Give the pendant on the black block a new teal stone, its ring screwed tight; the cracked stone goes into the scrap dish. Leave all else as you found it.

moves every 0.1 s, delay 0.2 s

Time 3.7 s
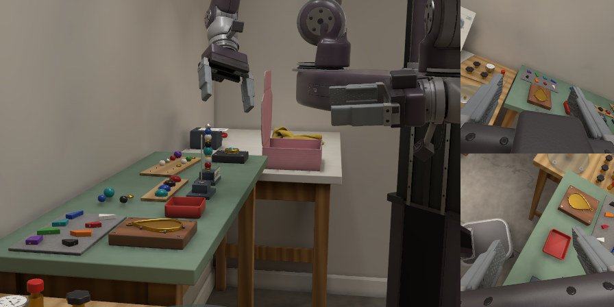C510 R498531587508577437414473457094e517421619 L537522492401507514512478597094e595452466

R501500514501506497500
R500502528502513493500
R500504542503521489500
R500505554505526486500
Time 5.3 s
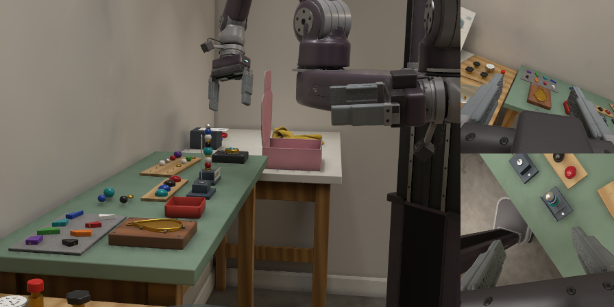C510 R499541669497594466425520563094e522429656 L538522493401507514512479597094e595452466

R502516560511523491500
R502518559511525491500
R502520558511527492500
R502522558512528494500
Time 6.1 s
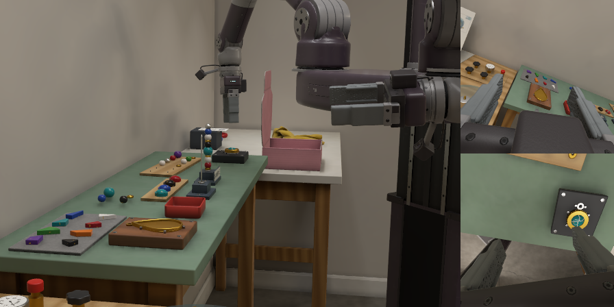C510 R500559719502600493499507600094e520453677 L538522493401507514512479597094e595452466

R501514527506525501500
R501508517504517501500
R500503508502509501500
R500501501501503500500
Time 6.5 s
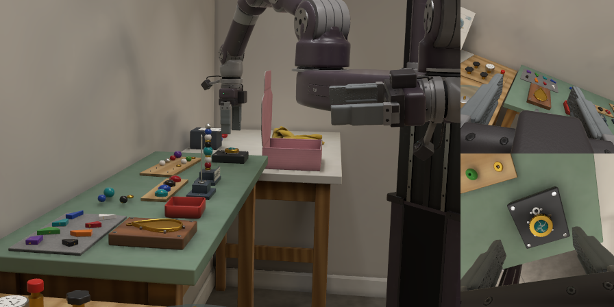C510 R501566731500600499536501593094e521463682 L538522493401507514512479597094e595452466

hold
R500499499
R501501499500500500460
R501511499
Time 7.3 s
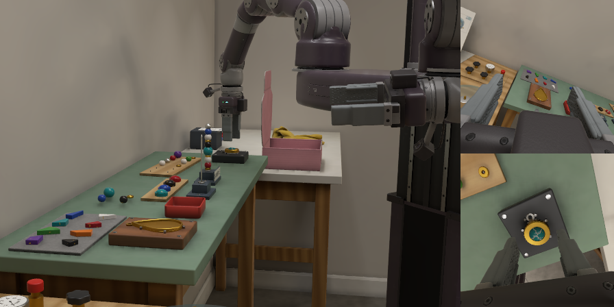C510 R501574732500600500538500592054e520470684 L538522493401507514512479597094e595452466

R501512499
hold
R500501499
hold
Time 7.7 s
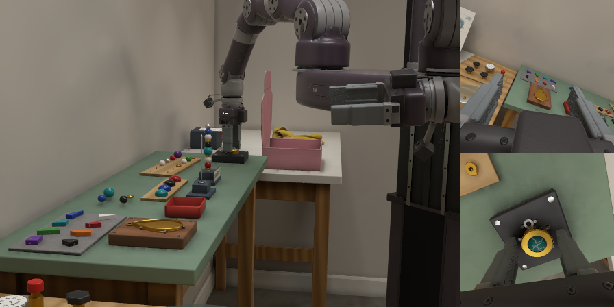C510 R501580731500600500538500592054e520474684 L538522493401507514512479597094e595452466

R500499499500500500460
R500498499500500500460
R501499499501500500460
R501499499501500500490
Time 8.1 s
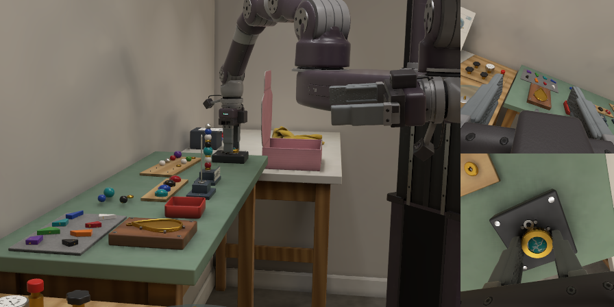C510 R501580731500600500538500592041e520475684 L538522493401507514512479597094e595452466

R500499500500500500490
R500499500500500500490
hold
hold
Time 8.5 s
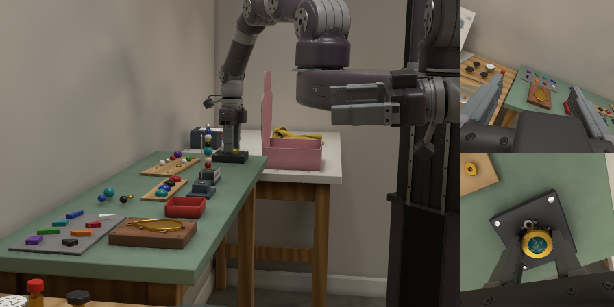C510 R501580731500600500538500592041e520475684 L538522493401507514512479597094e595452466

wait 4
R501498498
hold
hold
hold
R501498500500492500500
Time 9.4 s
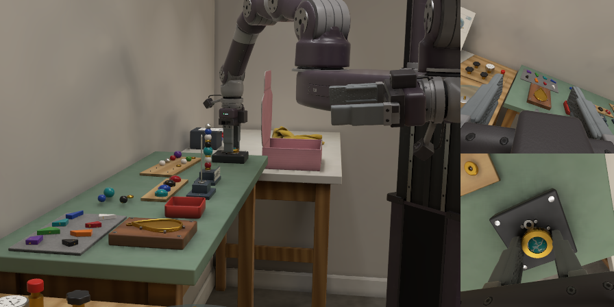C510 R501580731500600500538499592041e520474684 L538522493401507514512479597094e595452466

R501498500500483500500
R501498499500474500500
R501498499500465500500
R501498499499456500500
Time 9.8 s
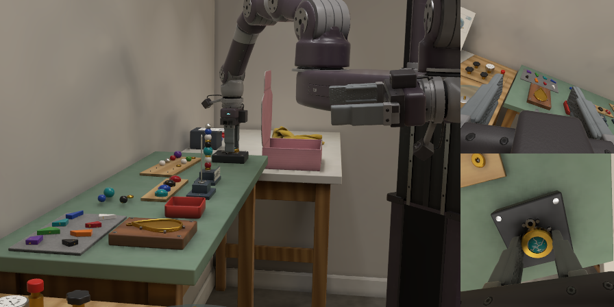C510 R501580731500600501517499599041e520474684 L538522493401507514512479597094e595452466

R501498499499449500500
R501499499500447500500
R501499499500447500500
R501499499499447500500
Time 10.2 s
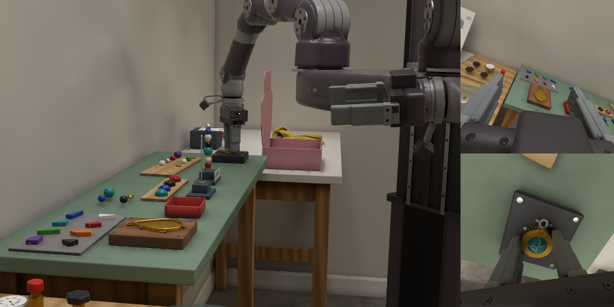C510 R501580731500600500447500585041e520474684 L538522493401507514512479597094e595452466

R500499499499447500500
R500499499500447500500
R501499499500447500500
R501498499500446500500
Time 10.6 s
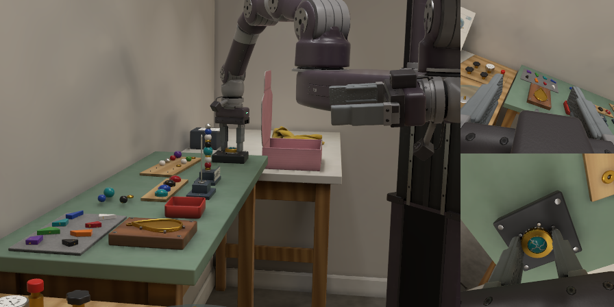C510 R501580731500600500402500522041e520474684 L538522493401507514512479597094e595452466

R501498499500446500500
R501499499500447500500
R501499499500447499500
R500499499500446499500
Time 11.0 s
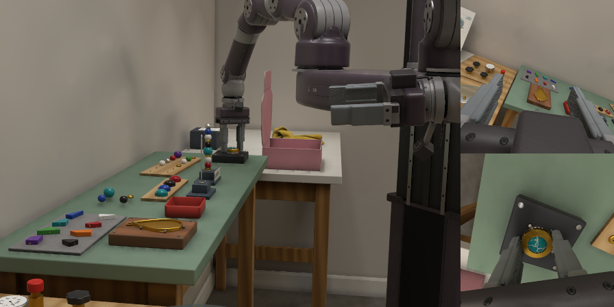C510 R501580731499600500417499445041e521474684 L538522493401507514512479597094e595452466

R500499499500446500500
R500498499500447500500
R501498499500447500500
R501498499500447500500
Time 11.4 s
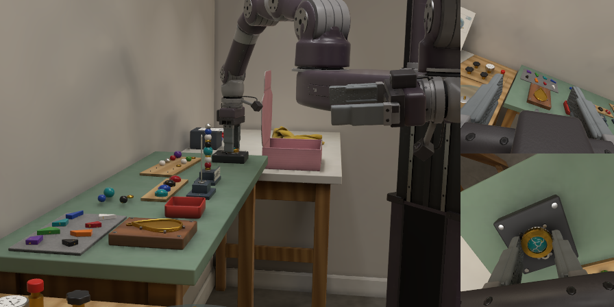C510 R501580732500600500483500402041e520474684 L538522493401507514512479597094e595452466

R501499499500447500500
R501499499500448500500
R500499499500447500500
R500499499500446500500
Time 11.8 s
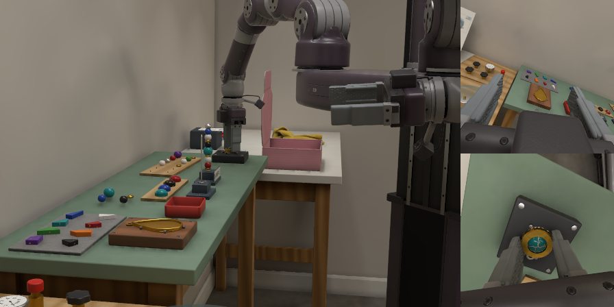C510 R501580732500600500558500419041e520474684 L538522493401507514512479597094e595452466

R501499499500447500500
R501498499500447500500
R501498499500450500500
R501499499500469500500
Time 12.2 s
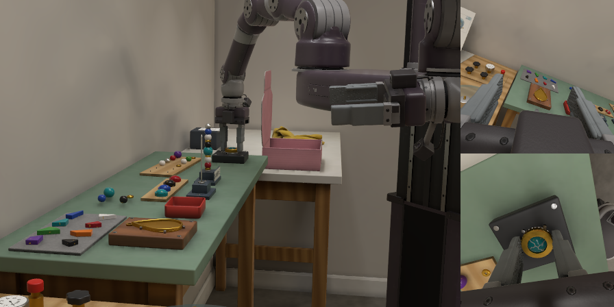C510 R501580732500600500599500486041e520474684 L538522493401507514512479597094e595452466

R501499499500488500500
hold
hold
R501499499500500500511
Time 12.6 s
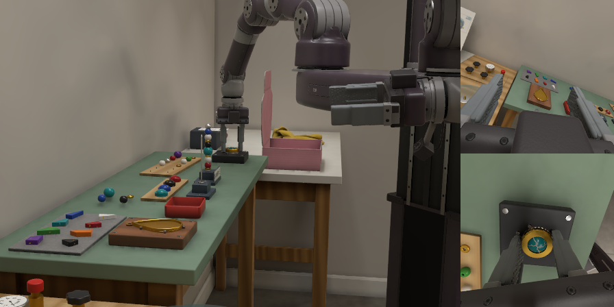C510 R501580732500600500599500514041e520475684 L538522493401507514512479597094e595452466

R501499499500503500500
R500498499500522500500
R500498499500543500500
R500499499500553500500
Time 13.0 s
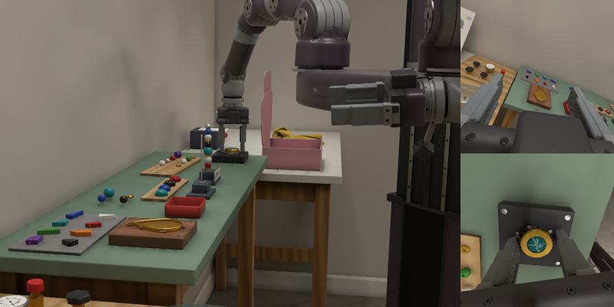C510 R501580732500600500600500501052e520474684 L538522493401507514512479597094e595452466

R501499499500554499500
R501499499500554499500
R500499499501555500500
R500499499501554500500
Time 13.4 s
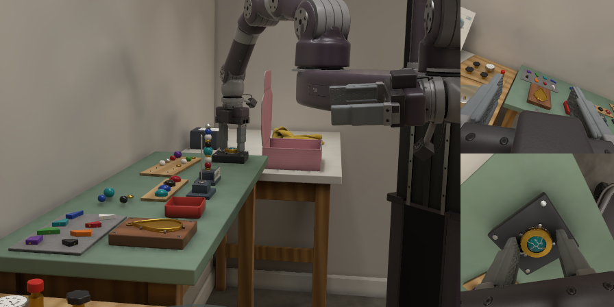C510 R502580731500600499569499428052e520475684 L538522493401507514512479597094e595452466

R500499499500554500500
R500499499500554500500
R500499500500554500500
R500499500501554500500
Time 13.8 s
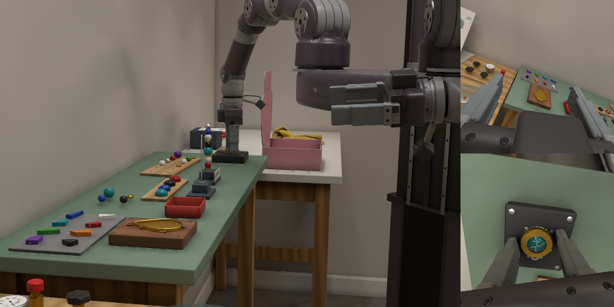C510 R501580731500600500495500400052e520475684 L538522493401507514512479597094e595452466

R501499499501554500500
R501498499500554500500
R500499499500554500500
R500499499500554500500
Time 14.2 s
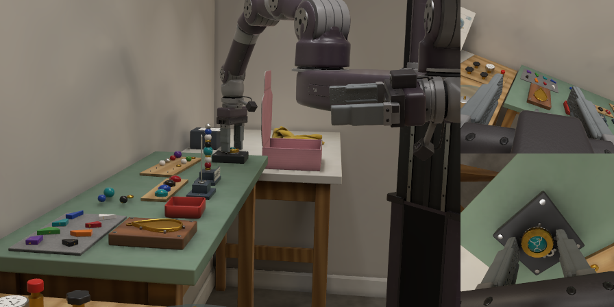C510 R501580731500600500424500435052e520475684 L538522493401507514512479597094e595452466

R500499499500554500500
R501499499501555500500
R501499499501554500500e499496502 Le500500501
R500499499500554500500
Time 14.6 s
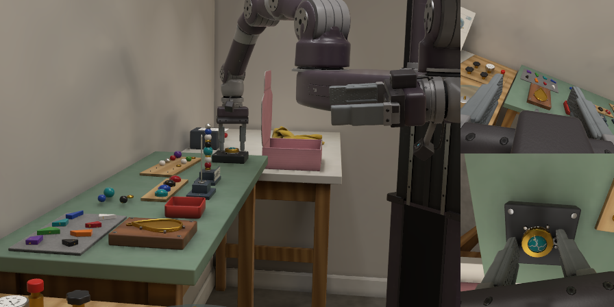C510 R501580731500600500401500512052e520475684 L538522493401507514512479597094e595452466

R500499500500554500500
R500499499501554500500
R500498499501554500500
R501499499501554500500
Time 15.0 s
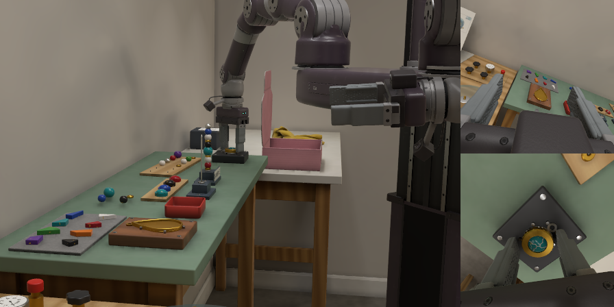C510 R501580732500600500441500581052e520474684 L538522493401507514512479597094e595452466

R501499499501550500460
R500499499500532500460
R500499499500509500460
R500499500500480501490
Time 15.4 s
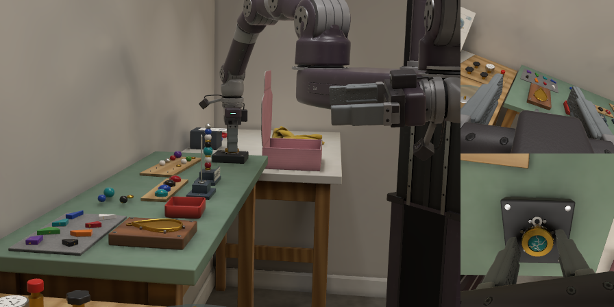C510 R501580731500600500504500600042e520474684 L538522493401507514512479597094e595452466

R500499499500457501490
R501499499500447500490
R501499499500445500500
R500499499500446500500
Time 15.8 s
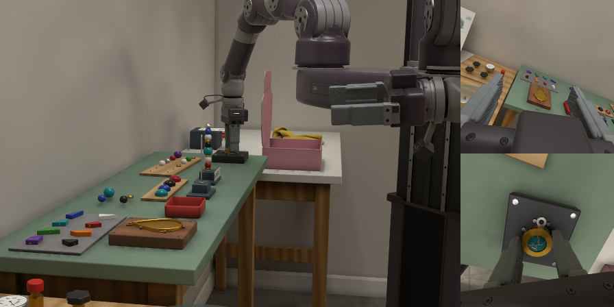C510 R501580732500600500454500589042e520474684 L538522493401507514512479597094e595452466

R500499498500445500500
R500499498499446500500
R500499499499447500500
R500499499500446500500
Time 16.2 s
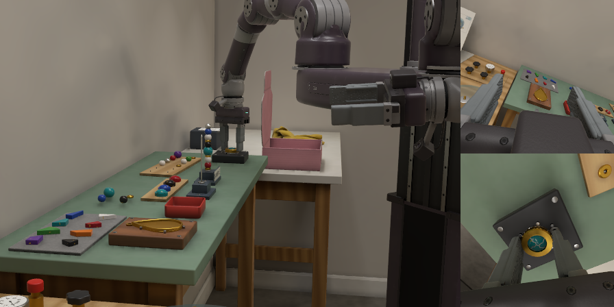C510 R501580731500600500404500528042e520474684 L538522493401507514512479597094e595452466

R500499499500446500500
R500499499500446500500
R501499499500445500500
R501499498500445500500
